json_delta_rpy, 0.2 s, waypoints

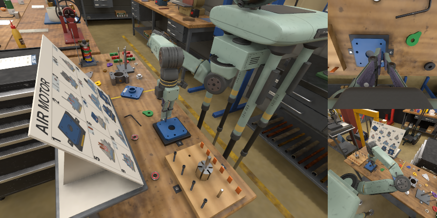R 534 46 56, 0 0 -100, -1 -100 0, 6. Base. Camera 812 504 524, -39 -66 -64, -89 46 7

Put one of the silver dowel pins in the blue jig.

{"arm": {"position": {"x": 0.0, "y": 0.0, "z": -1.0}, "rotation": {"roll": 0.0, "pitch": -0.1, "yaw": 0.0}, "grip": 0.20}, "base": {"forward": 0.0, "left": -0.1, "turn_left": 0.0}}
